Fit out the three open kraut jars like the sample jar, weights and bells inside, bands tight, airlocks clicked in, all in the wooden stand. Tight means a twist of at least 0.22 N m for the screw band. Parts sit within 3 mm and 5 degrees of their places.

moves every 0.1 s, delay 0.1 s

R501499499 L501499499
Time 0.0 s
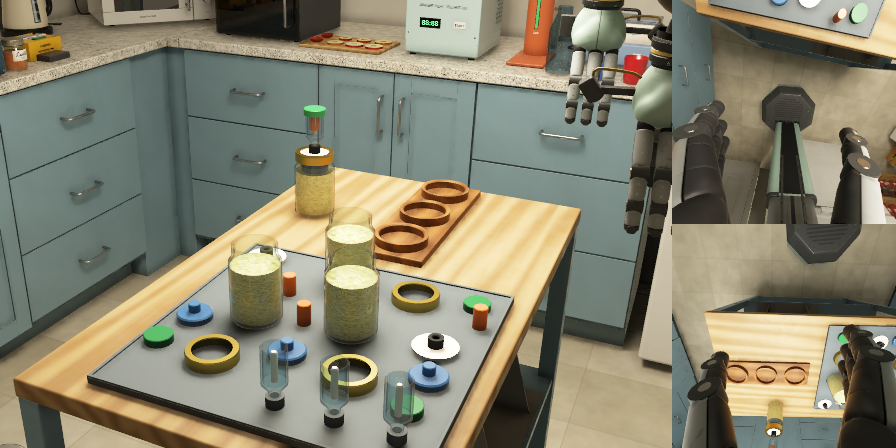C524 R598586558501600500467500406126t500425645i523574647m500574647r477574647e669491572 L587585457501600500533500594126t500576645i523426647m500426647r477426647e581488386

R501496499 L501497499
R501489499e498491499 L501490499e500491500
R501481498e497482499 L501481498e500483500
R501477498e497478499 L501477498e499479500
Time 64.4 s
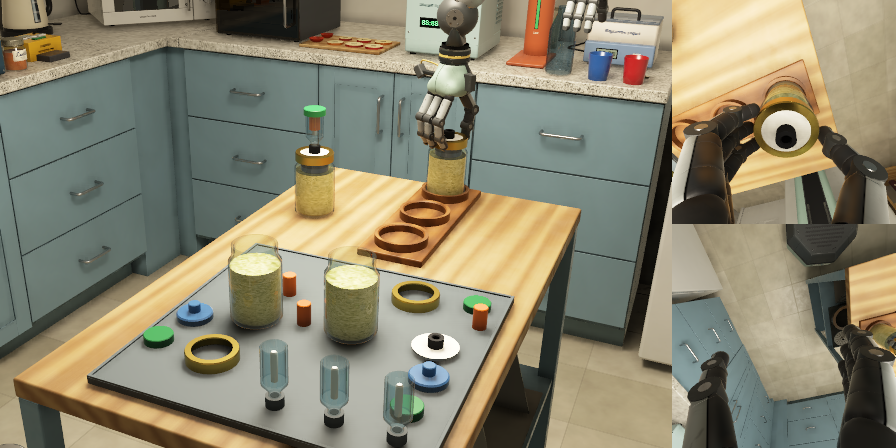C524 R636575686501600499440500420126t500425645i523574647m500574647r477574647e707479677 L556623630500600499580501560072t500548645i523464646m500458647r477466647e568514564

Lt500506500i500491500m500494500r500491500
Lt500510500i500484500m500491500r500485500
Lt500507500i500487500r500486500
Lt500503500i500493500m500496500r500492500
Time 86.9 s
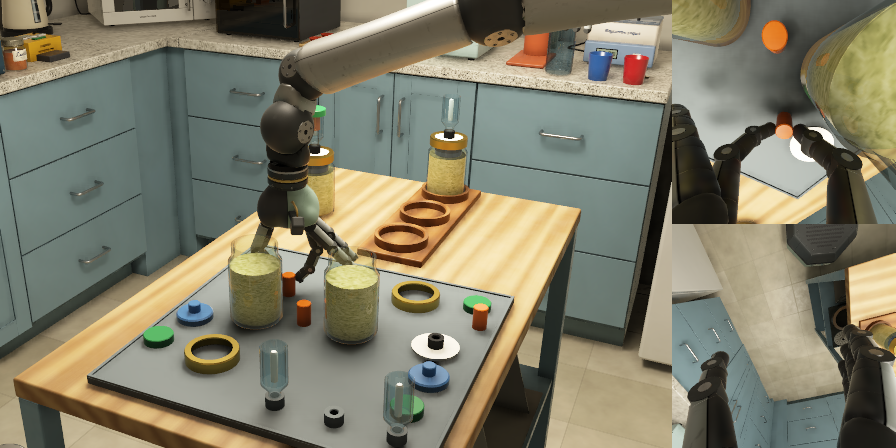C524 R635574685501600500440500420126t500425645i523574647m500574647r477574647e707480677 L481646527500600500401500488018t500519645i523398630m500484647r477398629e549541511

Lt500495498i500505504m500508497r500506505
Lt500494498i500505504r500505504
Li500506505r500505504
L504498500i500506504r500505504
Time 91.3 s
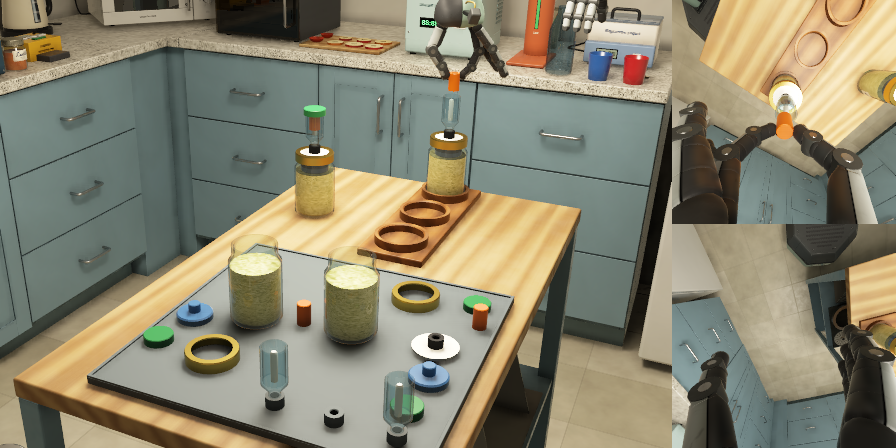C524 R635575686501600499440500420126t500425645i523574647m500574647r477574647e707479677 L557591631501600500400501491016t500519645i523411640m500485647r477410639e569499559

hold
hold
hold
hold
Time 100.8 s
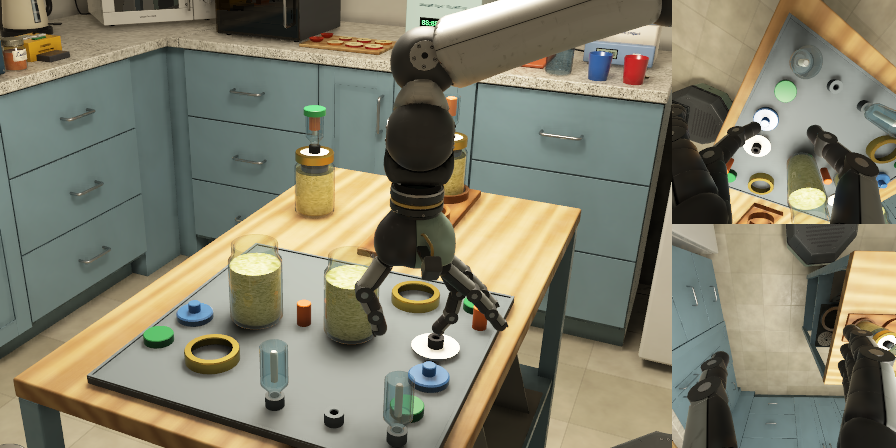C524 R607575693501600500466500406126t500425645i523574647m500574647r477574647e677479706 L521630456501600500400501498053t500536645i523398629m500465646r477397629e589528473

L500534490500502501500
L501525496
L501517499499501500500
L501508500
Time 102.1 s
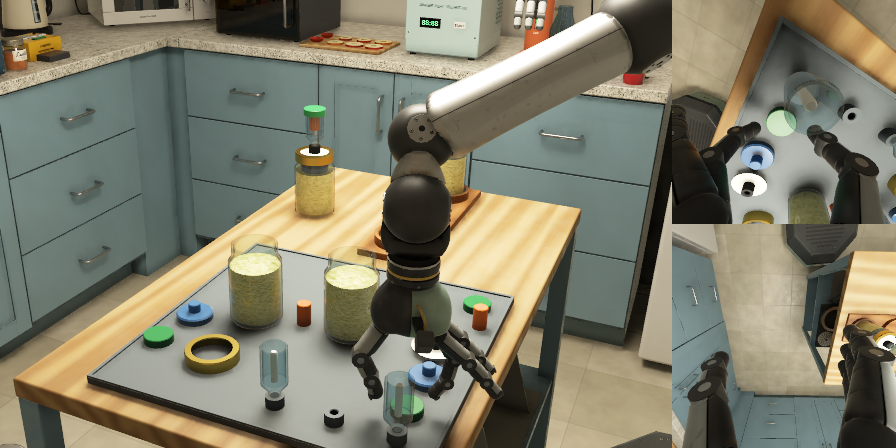C524 R606575693501600500466500406126t500425645i523574647m500574647r477574647e677480706 L520646451500600500400500501053t500536645i523398629m500465646r477397629e585543482

hold
hold
hold
hold
L504501501
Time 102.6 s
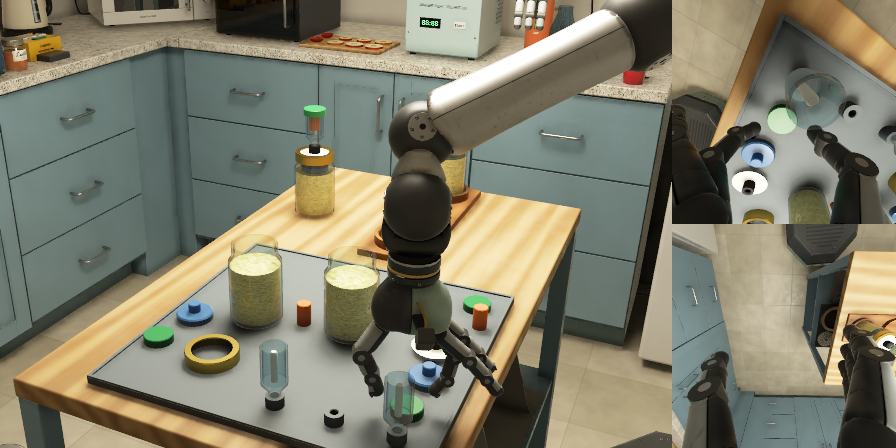C524 R606575693501600500466500406126t500425645i523574647m500574647r477574647e677480706 L520645452500600500400500501053t500536645i523398629m500465646r477397629e585542481

L505504501500500499500
L504507500
L502509501t500498500m500502500
L502508501t500495500m500505500
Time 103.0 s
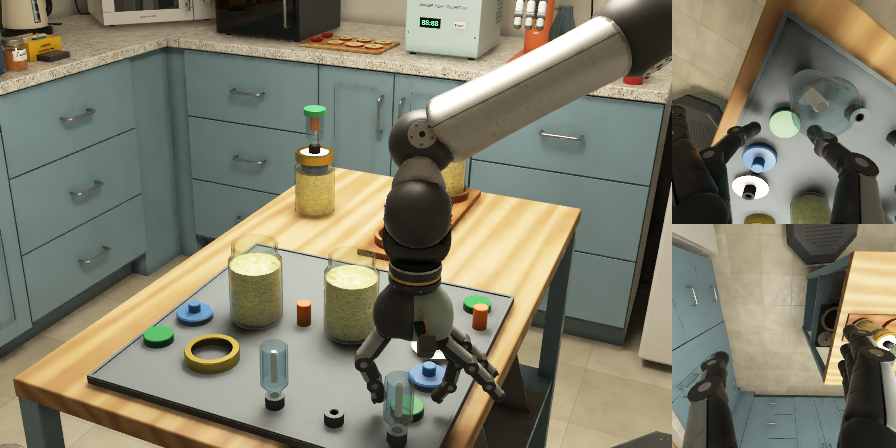C524 R607575693501600500466500406126t500425645i523574647m500574647r477574647e677480706 L521648452501600500400501501053t500536645i523398629m500465646r477397629e585544482

L502506501t500495500
L502504501t500494500m500505500
L502502500t500494500m500505500
L502500500t500494499m500505500
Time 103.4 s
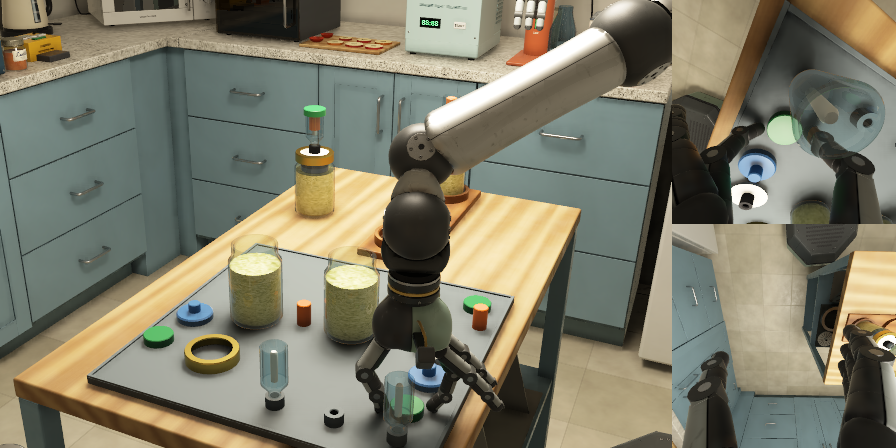C524 R606575693501600500466500406126t500425645i523574647m500574647r477574647e677480706 L521651452501600500400501501043t500531645i523398629m500470647r477397629e584547484

Lt500494499m500505500
Lt500497499m500503499
Lt500495499i500503503m500508498r500504504
Lt500494499i500506505m500509498r500506505
Li500506505r500506505
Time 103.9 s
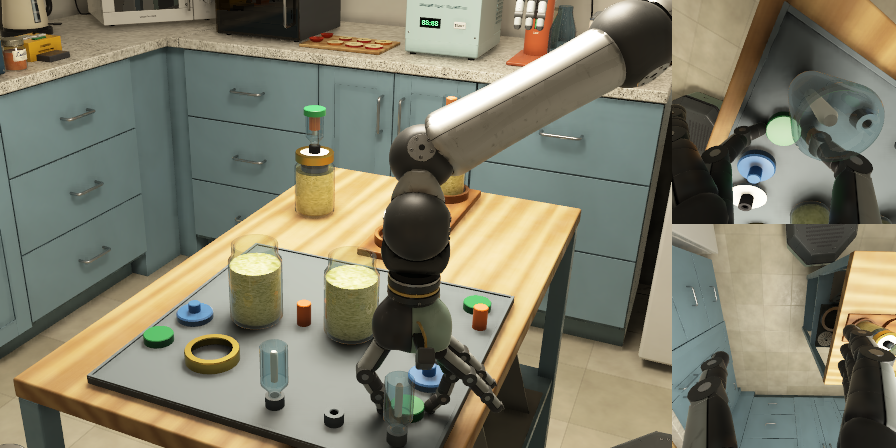C524 R607575693501600500466500406126t500425645i523574647m500574647r477574647e677480706 L521651452501600500400501501038t500529645i523398629m500473646r477398629e584548485

L503498501i500506505r500506505
L503493501i500506505r500506505
L503485502i500507505r500507505
L503474504i500507504r500503502
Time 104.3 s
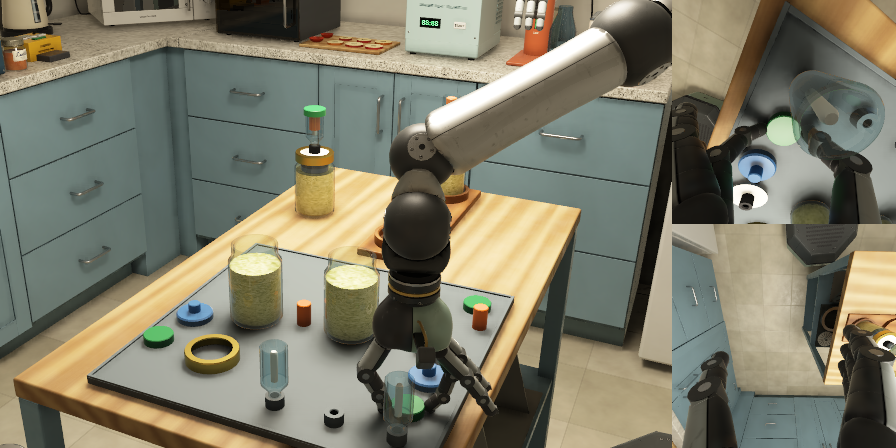C524 R606575693501600500466500406126t500425645i523574647m500574647r477574647e677480706 L521650452501600500400501501037t500528645i523405636m500473646r477405636e584546484

L504466508
L506460516500501500500i500505503r500503501
L507456525i500506503r500504502
L508458532r500505503
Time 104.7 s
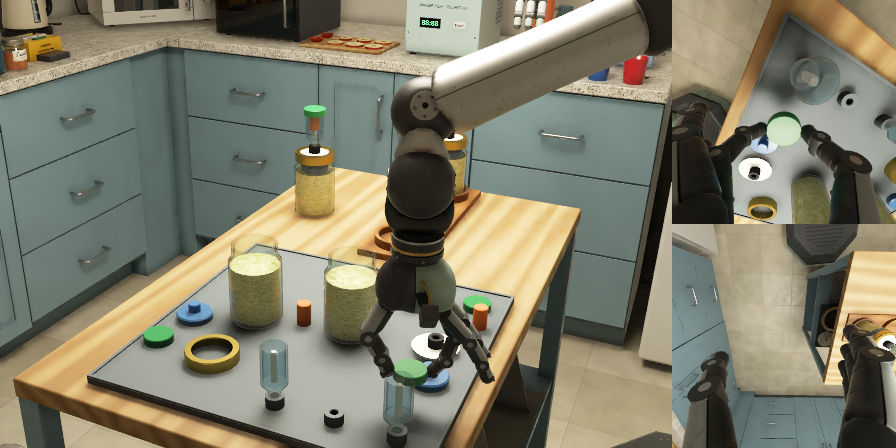C524 R606575693501600500466500406126t500425645i523574647m500574647r477574647e677480706 L522637456500600499400500502037t500528645i523413640m500473647r477410639e588534474

L508461537500501499500r500506503
L509465541500502499500
L510468545
L510472546500501500500e501488500
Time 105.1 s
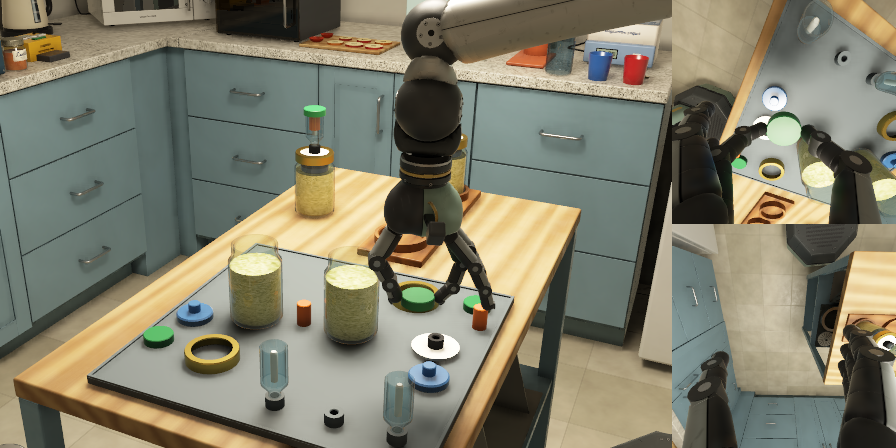C524 R607575693501600500466500406126t500425645i523574647m500574647r477574647e677480706 L525620471500600499400500503037t500528645i523418643m500473647r477417642e594525467

L510474546e497483505
L511477547500501499500e494482509
L510478549e492483512
L510481550501501499500e490487514
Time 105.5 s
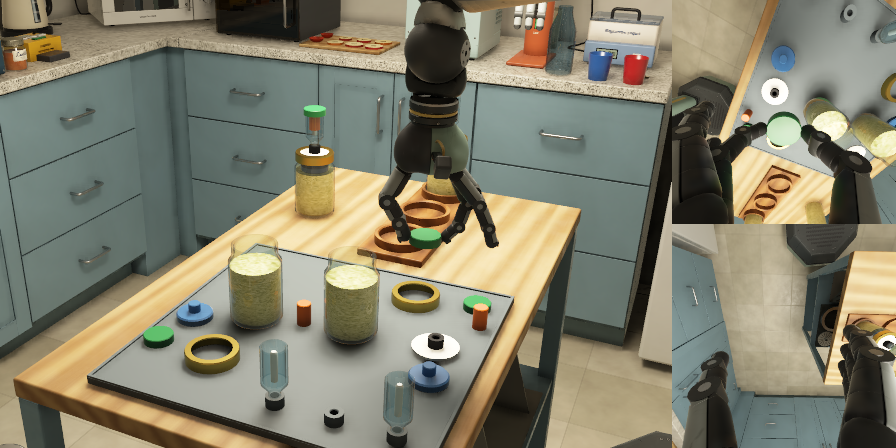C524 R607575693501600500466500406126t500425645i523574647m500574647r477574647e677480706 L528609491500600499400500505037t500528645i523418643m500473647r477418643e595518467

L511482550501502500500e489483517
L511484550e488481520
L511484551500501500500
L512486552500501500500e485486526
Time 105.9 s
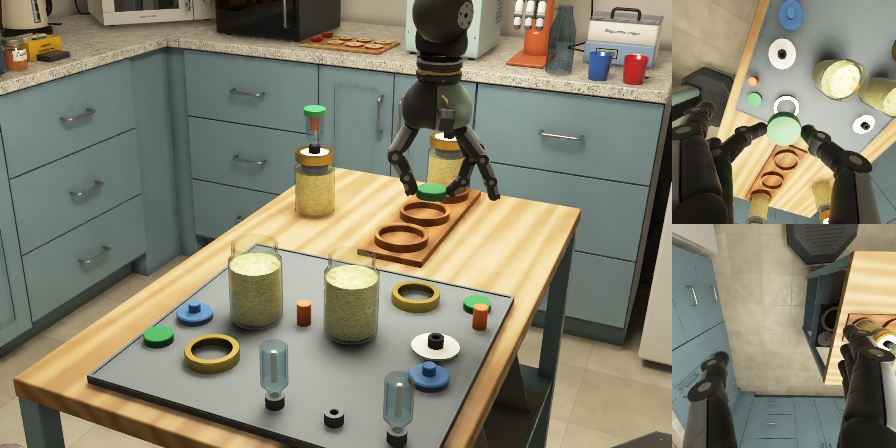C524 R606575693501600500466500406126t500425645i523574647m500574647r477574647e677480706 L532602513500600500400500507037t500528645i523418643m500473647r477418643e591511473

L512488552e485483530
L511489551501501500500e486485530
L511489552501502500500
L511491551e486488536
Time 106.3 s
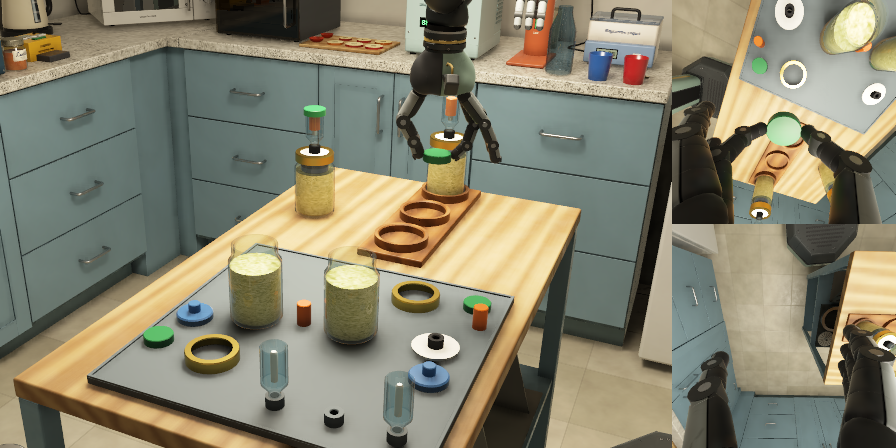C524 R606575693501600500466500406126t500425645i523574647m500574647r477574647e677480706 L537597536500600499400500508037t500528645i523418643m500473647r477418643e586504484

L511492551500501500500e488485539
L512493552e488489541
L512494552501501500500e489494540
L512495552501502500500
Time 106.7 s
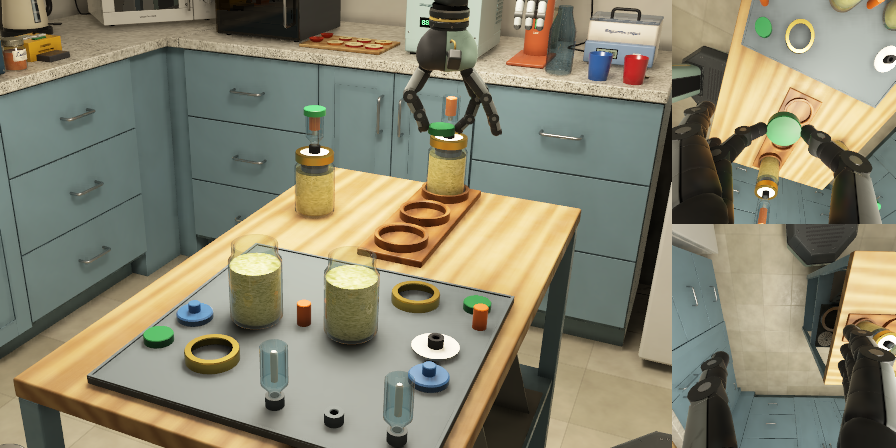C524 R606575693501600500466500406126t500425645i523574647m500574647r477574647e677480706 L541594555500600499400500510037t500528645i523418643m500473647r477418643e581499500

L512496552
L512497552
L512498553500501500500e496499548
L511498551500502500500e502491550
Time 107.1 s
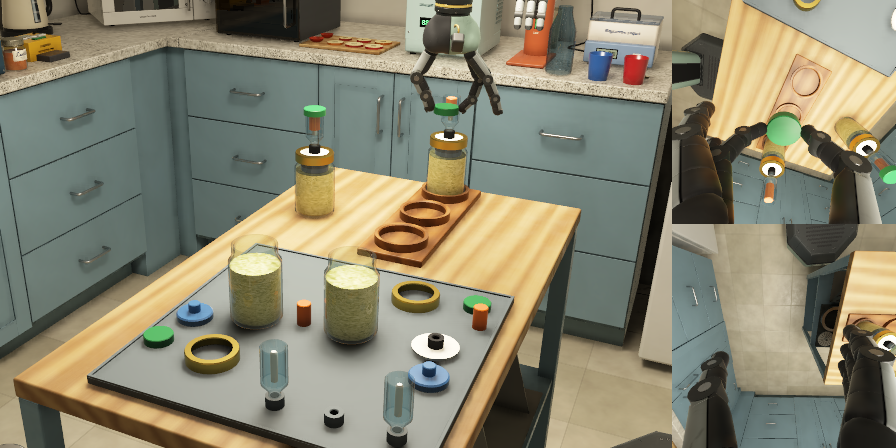C524 R607575693501600500466500406126t500425645i523574647m500574647r477574647e677480706 L546592581500600500401500511037t500528645i523418643m500473647r477418643e577498517

L511499552e504494551
L512499552501501500500e505500550
L512501551501501500500
L511501550
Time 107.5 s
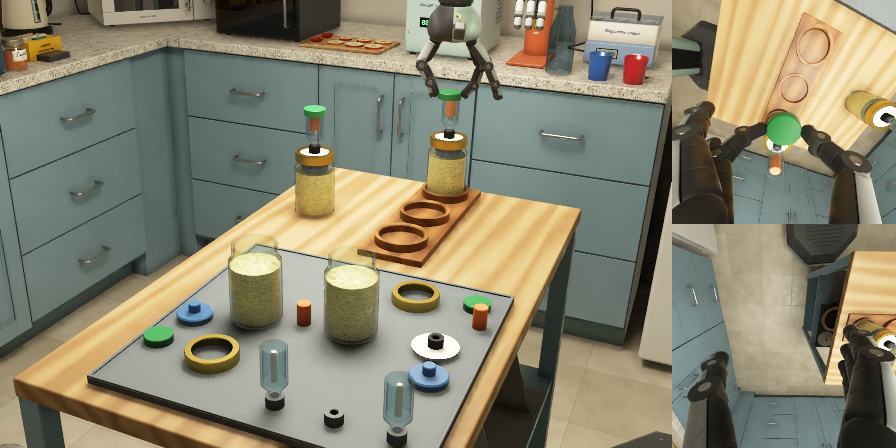C524 R607575693501600500466500406126t500425645i523574647m500574647r477574647e677480706 L551592604501600499401501513037t500528645i523418643m500473647r477418643e578496539

L511502548501501500500
L511502541
L509503532500501501500
L506506519
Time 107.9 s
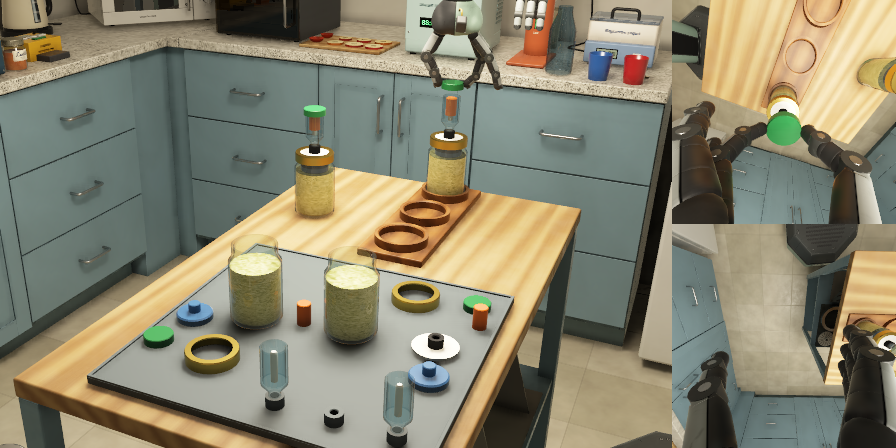C524 R607575694501600500466500406126t500425645i523574647m500574647r477574647e677480706 L555593625501600500401501515037t500528645i523418643m500473647r477418643e583499558

L502507508
L501505501501500500500
hold
hold
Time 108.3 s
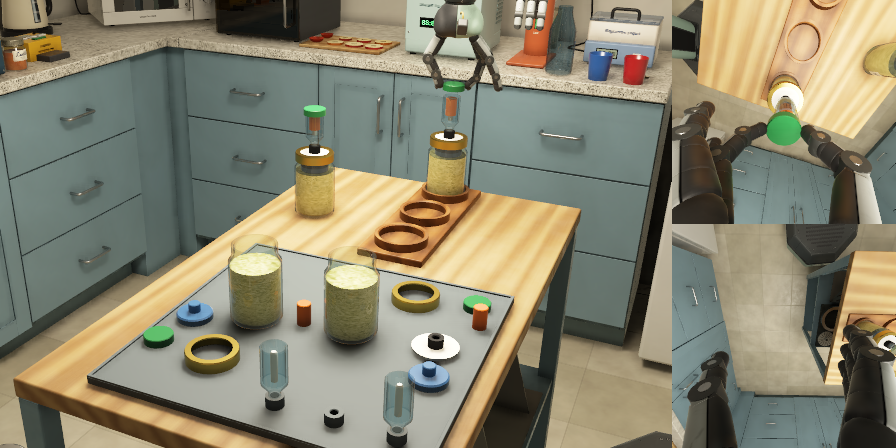C524 R607575693501600500466500406126t500425645i523574647m500574647r477574647e677479706 L557596631500600500401501515037t500528645i523418643m500473647r477418643e585502565

L501499499
hold
L501500499
L501502498
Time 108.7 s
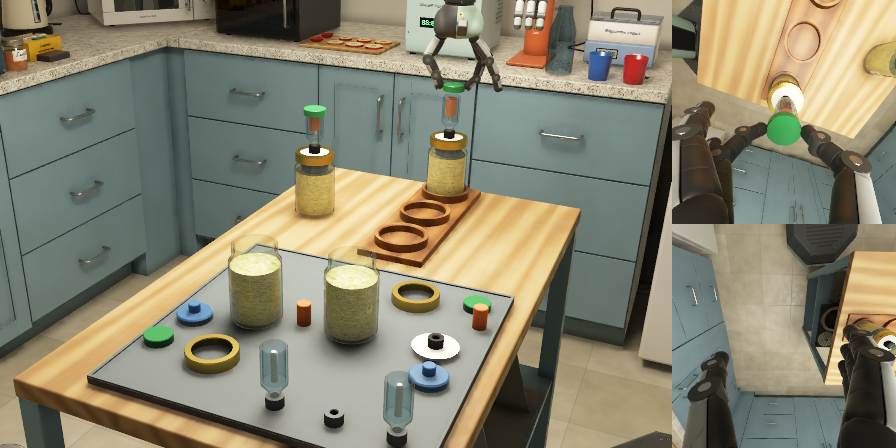C524 R607575693501600500466500406126t500425645i523574647m500574647r477574647e677480706 L557596631500600500401500515037t500528645i523418643m500473647r477418643e585502564

hold
L501501498
hold
hold
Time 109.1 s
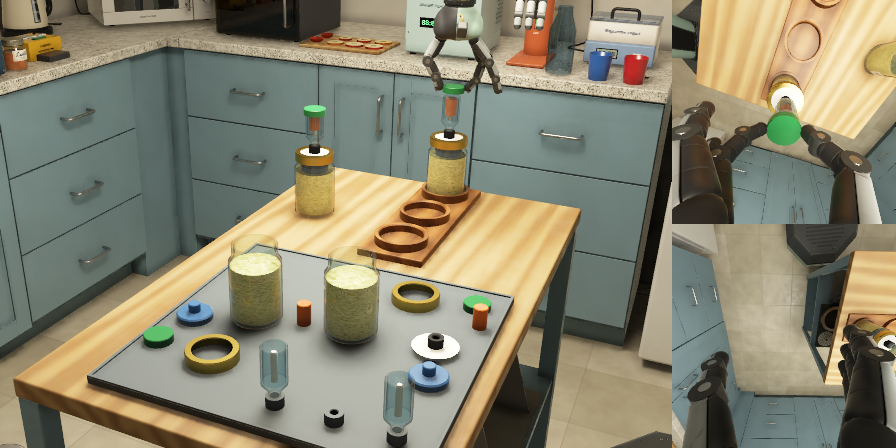C524 R607575693501600500466500406126t500425645i523574647m500574647r477574647e677480706 L557597631500600500401500515037t500528645i523418643m500473647r477418643e584502564

hold
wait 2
L500500496
L500500495
hold
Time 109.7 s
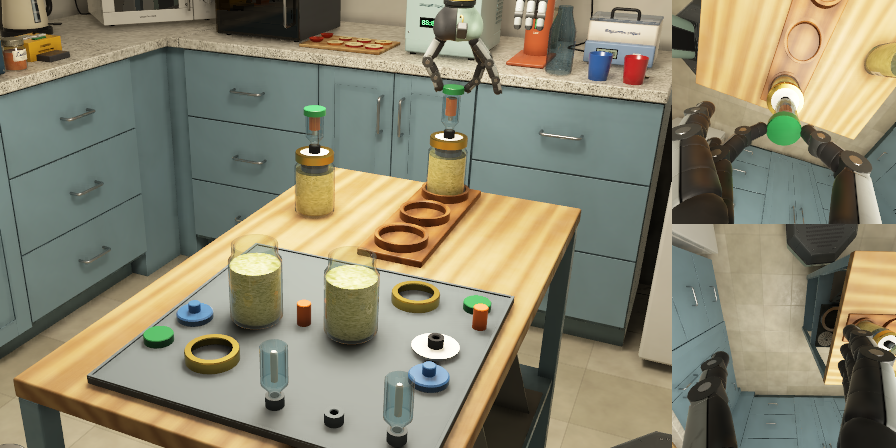C524 R607575693501600500466500406126t500425645i523574647m500574647r477574647e677480706 L557597631500600500401500515037t500528645i523418643m500473647r477418643e584502564

hold
hold
L500502498501500499500
L499504498
L499506497501500499500
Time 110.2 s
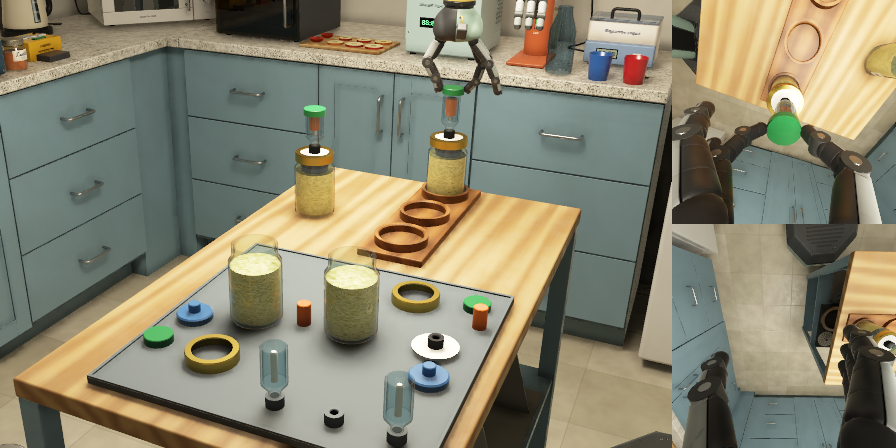C524 R607575694501600500466500406126t500425645i523574647m500574647r477574647e677480706 L556598631501600500401501515037t500528645i523418643m500473647r477418643e584503563

L500507498t500496499m500507498
L501505498t500499500m500502500
L502502499t500501500m500499500
hold
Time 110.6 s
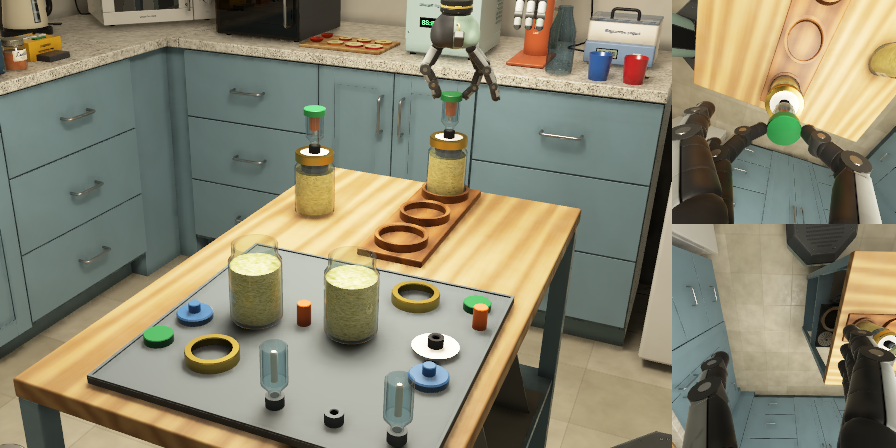C524 R607575693501600500466500406126t500425645i523574647m500574647r477574647e677480706 L556601630502600501401502515038t500529645i523418643m500473647r477418643e583505563

L501500498t500501500m500499500
Lt500501500m500499500
Lt500503500m500497500
Lt500506500i500493496m500495500r500493496
Lt500505500i500487492m500496500r500487492
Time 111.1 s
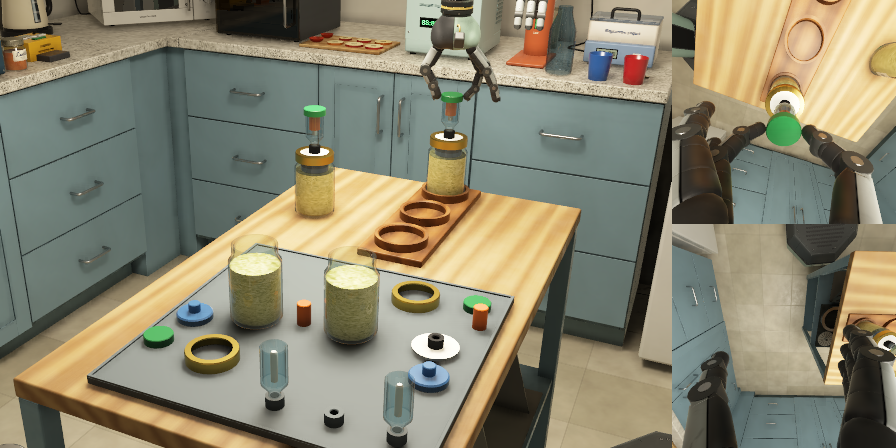C524 R607575693501600500466500406126t500425645i523574647m500574647r477574647e677480706 L556601630502600501401502515042t500531645i523418643m500471647r477418643e583505563

Li500485491r500485490
L501498499i500488492r500488491
L501497499i500492494
L501495498r500496497
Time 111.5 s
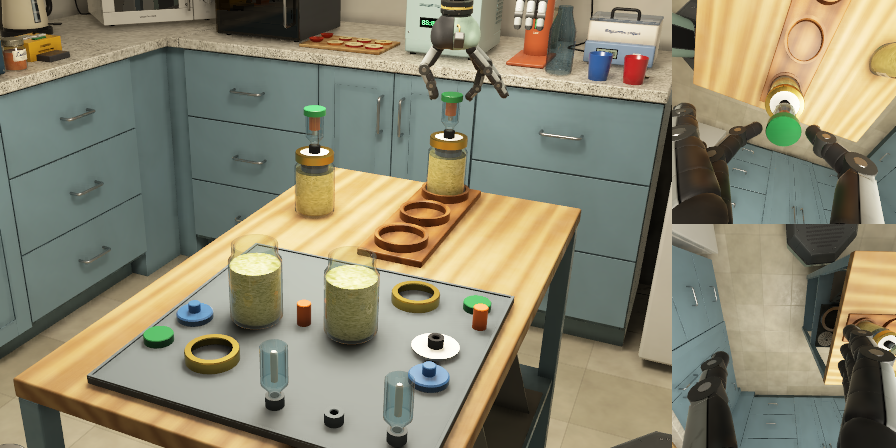C524 R607575693501600500466500406126t500425645i523574647m500574647r477574647e677480706 L556601630502600501401502515050t500535645i523402633m500467647r477403633e583505563

L501492498i500497497
L501491498r500498499
L501492498r500498499
L501494498i500497497
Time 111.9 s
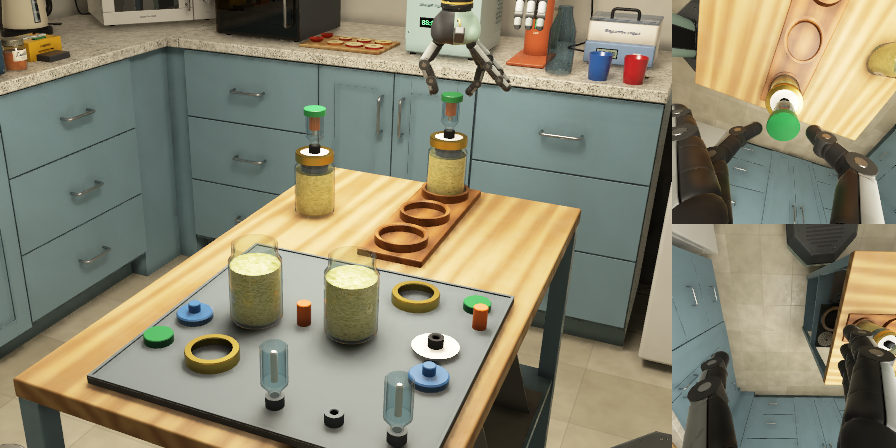C524 R607575693501600500466500406126t500425645i523574647m500574647r477574647e677480706 L556598630502600501401502515050t500535645i523399631m500467647r477398630e583503563

hold
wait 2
Lt500501500m500499500
Lt500508502i500502501m500492502r500505504
Lt500521504i500508506m500482503r500514510
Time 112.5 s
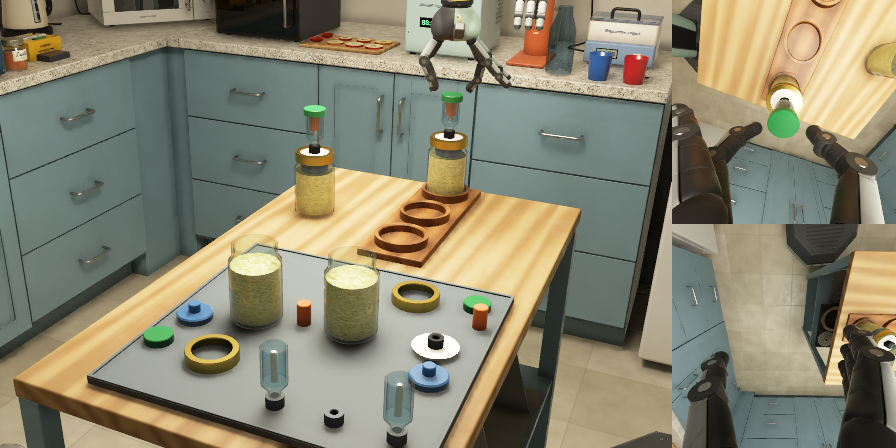C524 R607575693501600500466500406126t500425645i523574647m500574647r477574647e677480706 L556597630502600501401502515051t500535645i523400632m500467647r477398630e584503563

Lt500532501i500516510m500468501r500522513
Lt500534497i500519510m500469498r500517509
Lt500522497m500481498
Lt500512497i500509503m500489497r500506502
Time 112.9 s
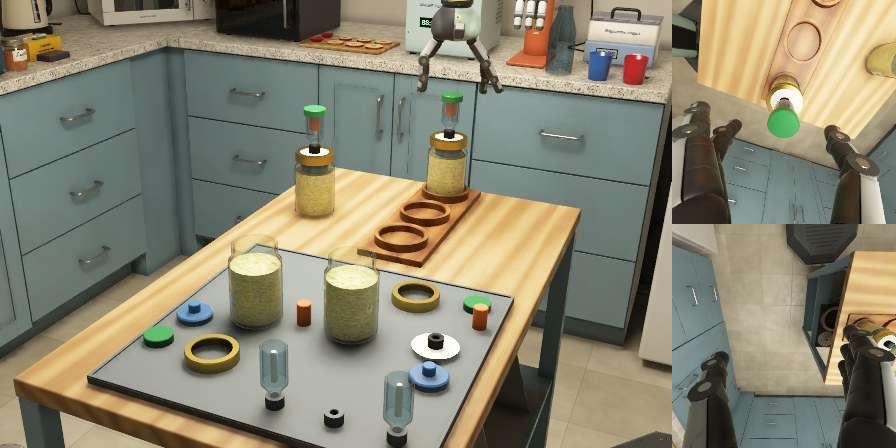C524 R607575693501600500466500406126t500425645i523574647m500574647r477574647e677480706 L556597630502600501401502515098t500558649i523414641m500442650r477417643e584503563

Lt500505499
Lt500503499i500502501m500497499
L501499497t500499499i500503501m500502500r500504501
L499499492t500495499i500507500m500506500r500507500
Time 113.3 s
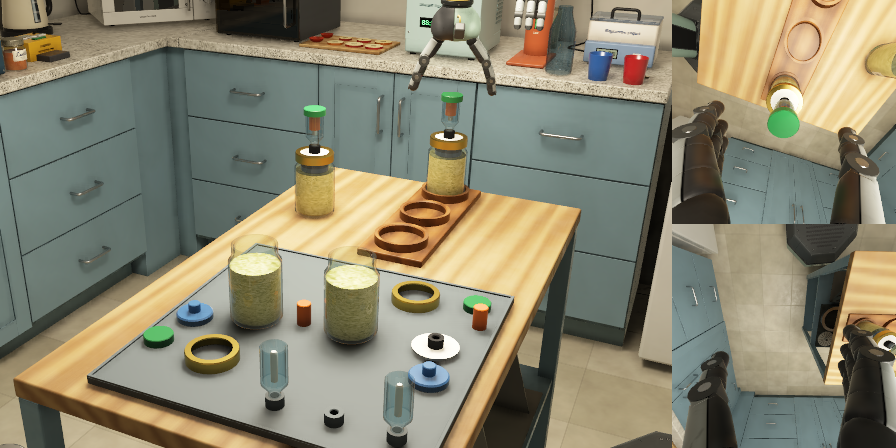C524 R607575693501600500466500406126t500425645i523574647m500574647r477574647e677480706 L556597630502600501401502515126t500575646i523426646m500427647r477425646e584503563

L496499484t500492499i500510500m500509500r500510500
L492499474t500490500i500510500m500510500r500510500
L488499466t500490500i500510500m500510500r500510500
L484500457500499500500t500492500i500510500m500511500r500510500
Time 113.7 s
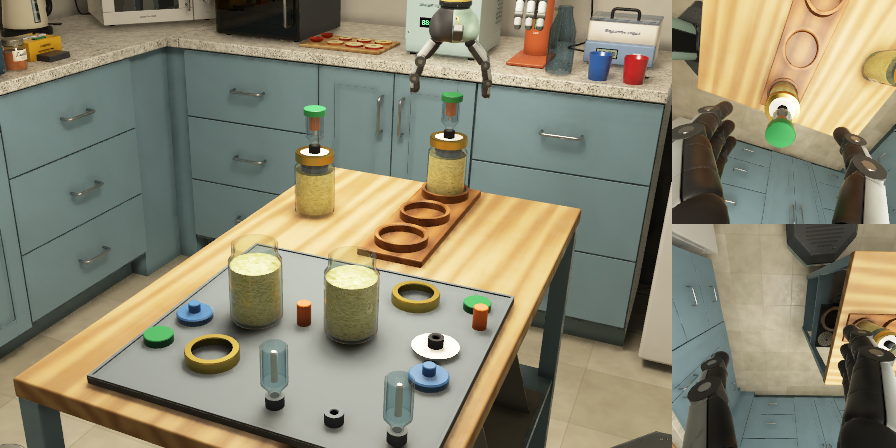C524 R607575694501600500466500406126t500425645i523574647m500574647r477574647e677480706 L554597625502600501401502515113t500567645i523436647m500436647r477436647e581502557

L484500452t500494500i500510500m500510500r500510500e492494465
L483499450500499500500t500494500i500504500m500504500r500505500
L482499449t500493500i500503500m500503500r500504500
L482500450499499500500t500502500
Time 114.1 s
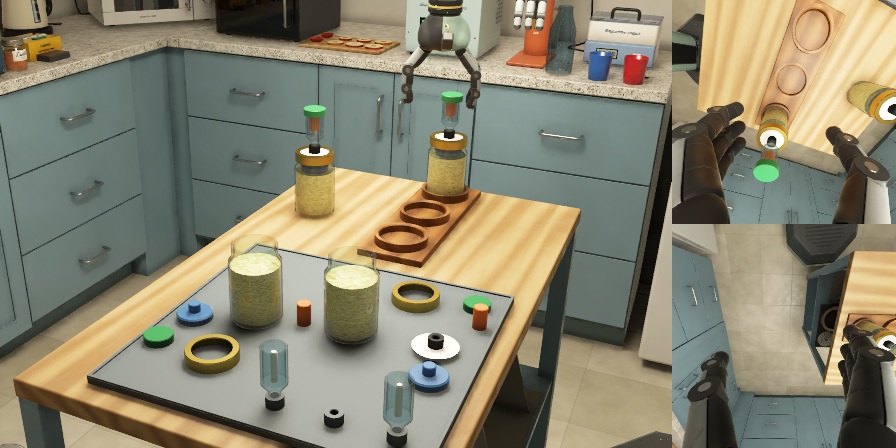C524 R607575693501600500466500406126t500425645i523574647m500574647r477574647e677480706 L546597605502600501401501514093t500558646i523447647m500447647r477447647e577499540

L482499449t500504499i500500499m500499500r500501500
L482499451500499500500t500500499i500501500m500501500r500501500
L482500450t500494499
L482500449500499501500t500494500i500502500r500502500
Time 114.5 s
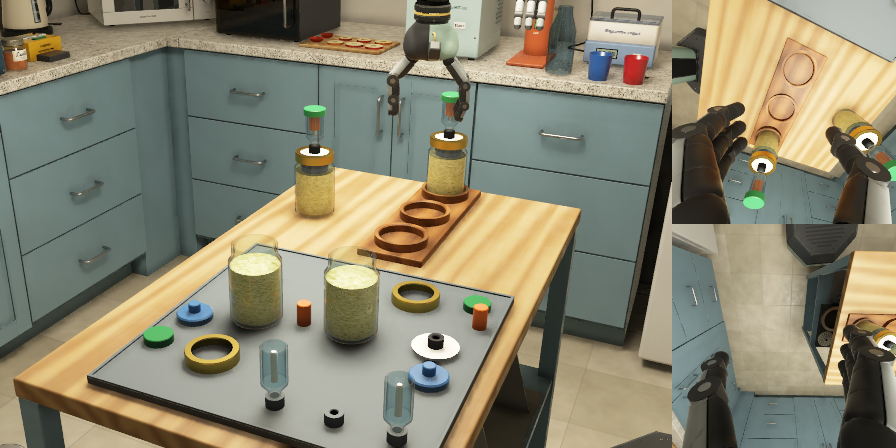C524 R607575693501600500466500406126t500425645i523574647m500574647r477574647e678480706 L538597584502600501401502513093t500559645i523448646m500448647r477448647e576499524

L482501450t500498500i500501500m500499500r500501500e503499474
L482502449499499500500t500499500m500500499e504499477
L482502450499499500500t500499500m500501500r500499500e502506478
L482503450m500501500e501513476
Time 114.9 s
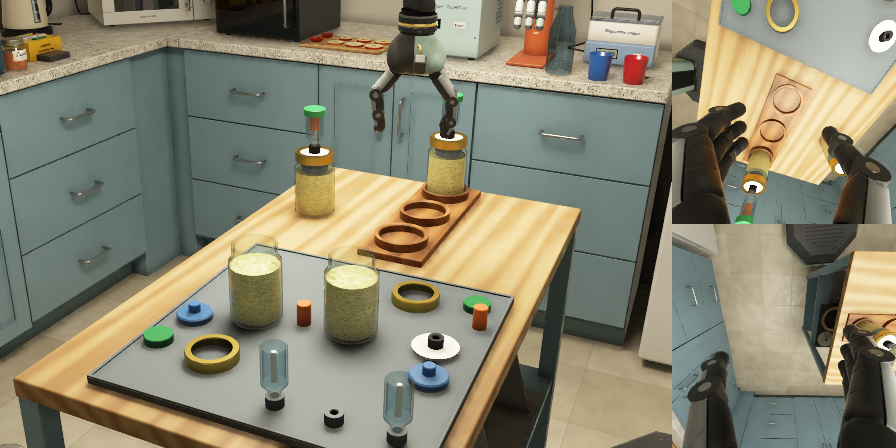C524 R607575693501600500466500406126t500425645i523574647m500574647r477574647e677480706 L530598563501600501401501512088t500554645i523449646m500448647r477450646e578498511

L482505451500499500500
L482506449500498500500t500499500
L483506452
L483507452
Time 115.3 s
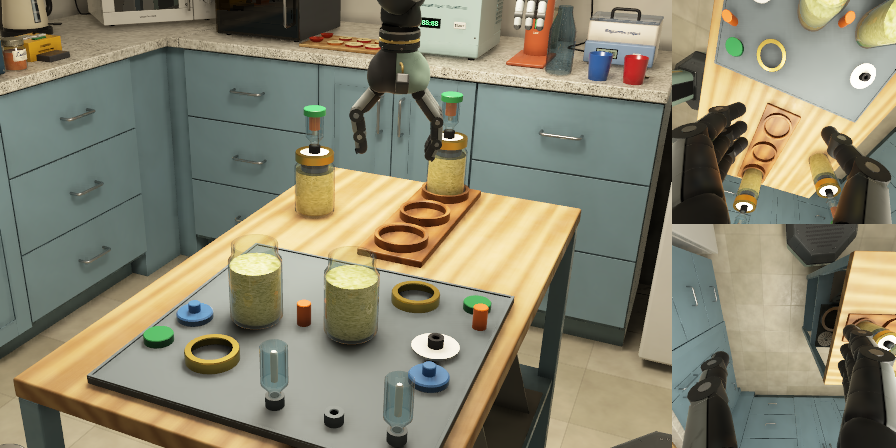C524 R606575693501600500466500406126t500425645i523574647m500574647r477574647e677480706 L521600541501600501401501510086t500553645i523449646m500449647r477449647e579503500

L483509452499499501500e499515491
L483510454
L483513454500499501500
L483516454500499501500e495521501
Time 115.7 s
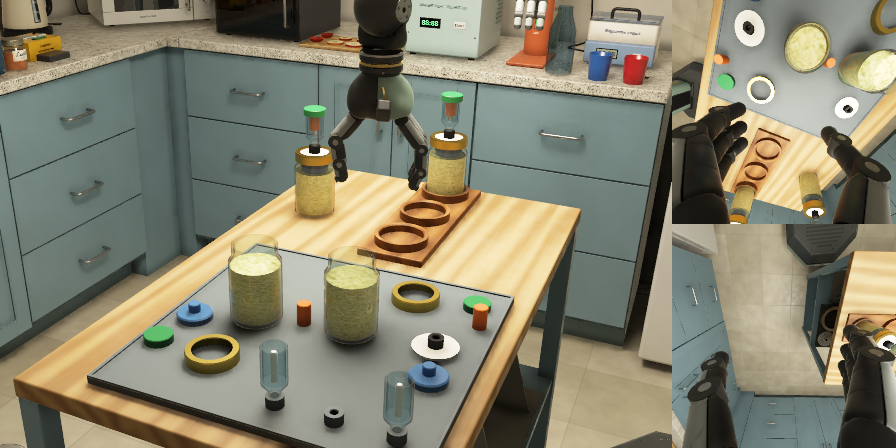C524 R607575693501600500466500406126t500425645i523574647m500574647r477574647e677480706 L513604520501600500400501509086t500553645i523449646m500449647r477449647e579508495

L485519458e493524506
L489521467e492528510
L493521477499499501500
L498518489
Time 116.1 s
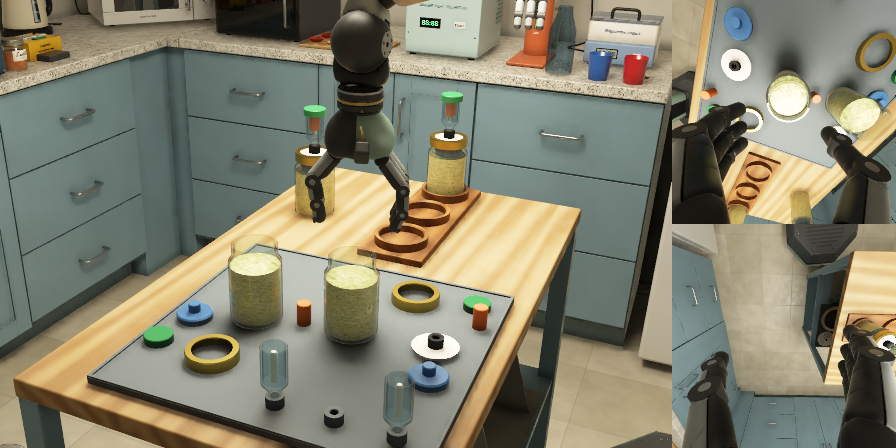C524 R606574693501600500466500406126t500425645i523574647m500574647r477574647e677479706 L506612502501600500400501508086t500553645i523449646m500449647r477449647e577517495

L500513496
L501505501
L502501501
hold
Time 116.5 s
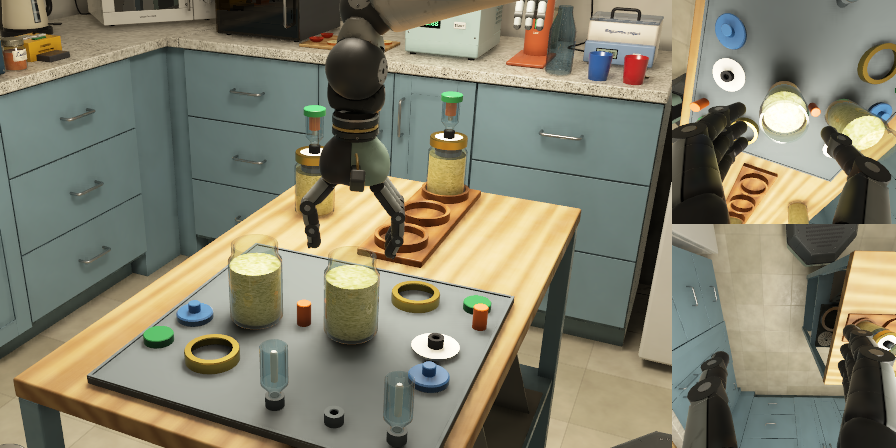C524 R606575693501600500466500406126t500425645i523574647m500574647r477574647e677479706 L505619499500600500400500507086t500553645i523449646m500449647r477449647e576522496

hold
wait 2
L502498502
L503498502
hold
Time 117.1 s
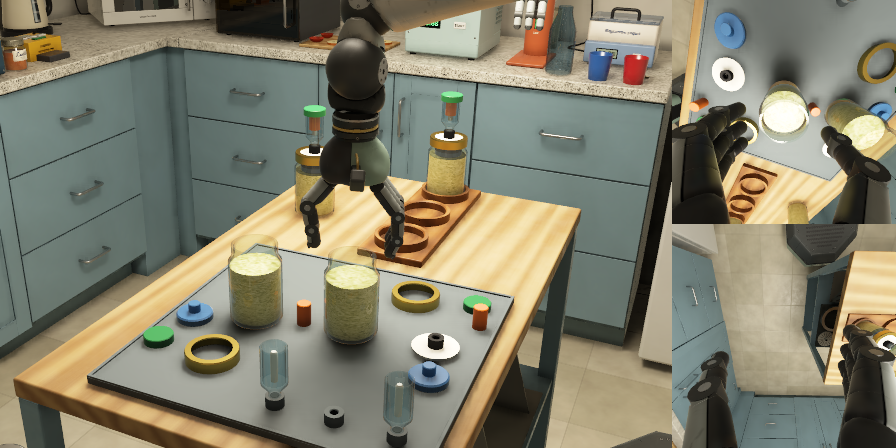C524 R606575693501600500466500406126t500425645i523574647m500574647r477574647e677479706 L505619499500600499400500507086t500553645i523449646m500449647r477449647e577522496

L502499500
hold
hold
L502501500
L502504500
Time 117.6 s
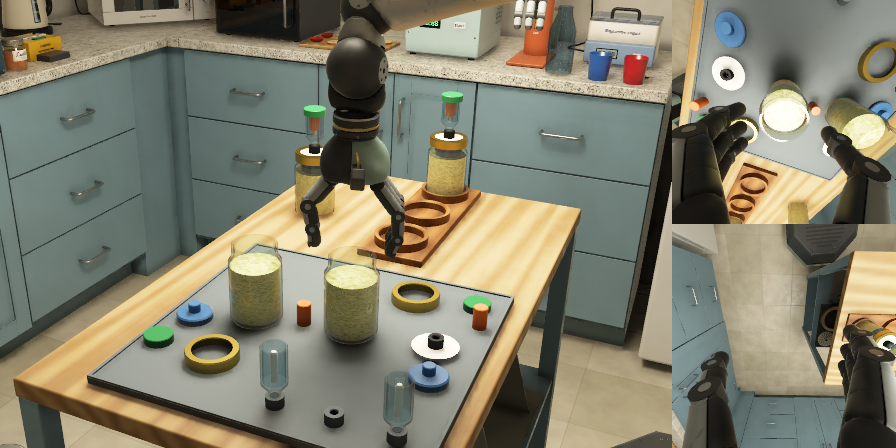C524 R606575693501600500466500406126t500425645i523574647m500574647r477574647e677479706 L505619499500600500400500507086t500553645i523449646m500449647r477449647e577522496

L502508501
L502513501i500501500r500501500
L502515500500500499500t500496500i500504500m500504500r500504500e495517511
L502512500t500495500i500505500m500505500r500505500e495516511
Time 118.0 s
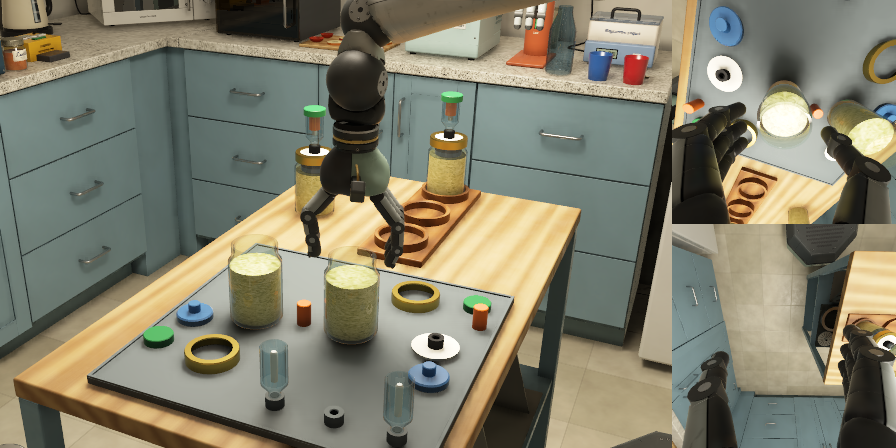C524 R607575693501600500466500406126t500425645i523574647m500574647r477574647e677479706 L505623500500600499400500507086t500553645i523449646m500449647r477449647e576524497

L502508500i500505500m500505500r500505500
L502504500t500497500i500505500m500505500r500505500
L503503500t500498500i500505500m500505500r500505500
Lt500497500i500505500m500505500r500505500
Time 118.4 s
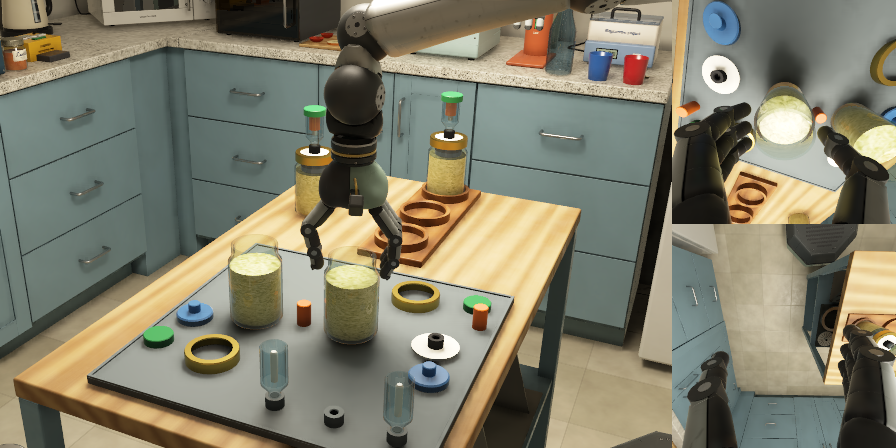C524 R606575693501600500466500406126t500425645i523574647m500574647r477574647e678480706 L505627500501600500400501507076t500549645i523455646m500455647r477455646e575528499

Lt500497500i500505500m500505500r500505500
Lt500496500i500505500m500505500r500505500
Lt500496500i500505500m500505500r500505500
Lt500495500i500505500m500505500r500505500
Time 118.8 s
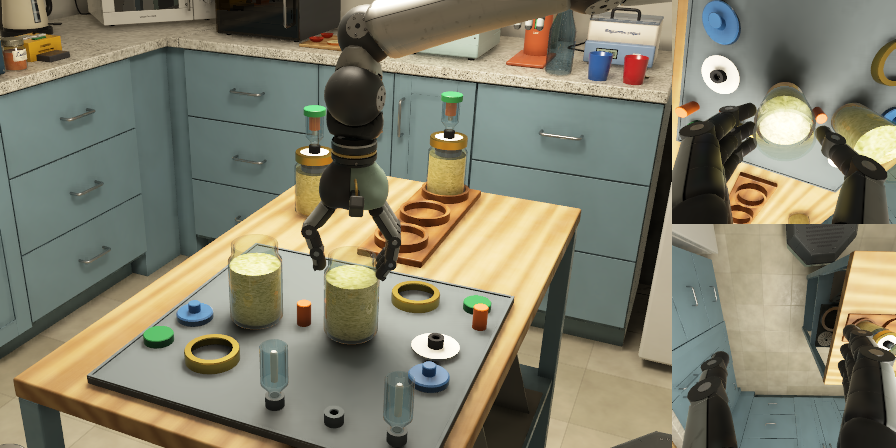C524 R606575693501600500466500406126t500425645i523574647m500574647r477574647e678480706 L505627500501600500400501507068t500546645i523461646m500460647r477460646e575529499

Lt500495500i500505500m500499500r500505500
Lt500495500i500505500m500499500r500505500
Lt500501500i500505500r500505500
Lt500501500i500505500r500505500
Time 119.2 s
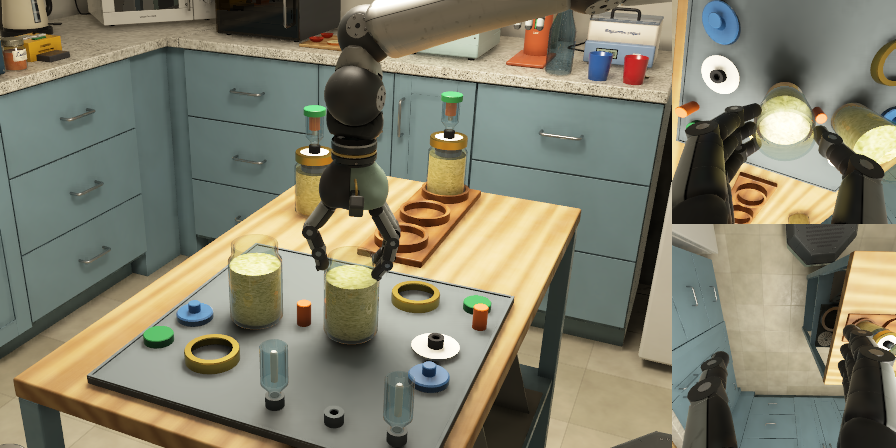C524 R606575693501600500466500406126t500425645i523574647m500574647r477574647e678480706 L505627500501600500400501507064t500542645i523467646m500460647r477467647e575529499

Li500499500r500505500
Lt500492500i500502500m500503500r500502500
Lt500482498i500506499m500508499r500505499
Lt500474495i500512498m500512499r500510498
Lt500475494i500513497m500513498r500512497
L503495501t500474494i500514497m500515498r500514497
